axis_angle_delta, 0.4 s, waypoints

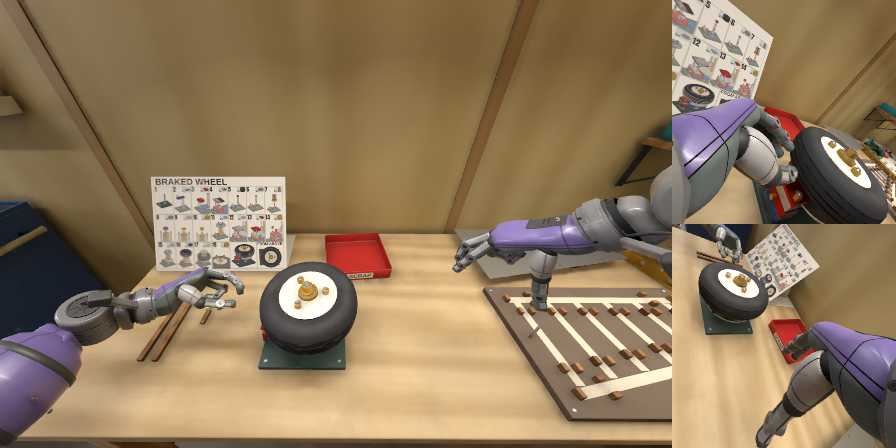R 416 -266 1070, 0 0 -100, 70 71 0, 96, tips 15 -12 123, 23 106 124, 6 106 125, -10 40 66. L 471 218 965, -11 -94 -33, -99 13 -6, 19, tips 15 -30 124, 24 -64 126, 6 -64 125, -10 -40 66. Base. Head 0 34. Camera 164 0 1359, 83 0 -56, 0 -100 0

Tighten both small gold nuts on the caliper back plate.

right position: 0.0 0.0 0.0; rotation: 0.22 0.21 0.95 0.7; thumb: 0.0 0.0 0.0; index: 0.0 0.0 0.0; middle: 0.1 0.0 0.0; ring: 0.0 0.0 0.0
left position: 0.0 -0.8 -5.0; rotation: -0.75 0.32 0.58 11.9; gripper: 2.0; thumb: 0.0 0.0 0.0; index: 0.0 -0.1 0.0; middle: 0.0 0.0 0.0; ring: 0.0 0.0 0.0
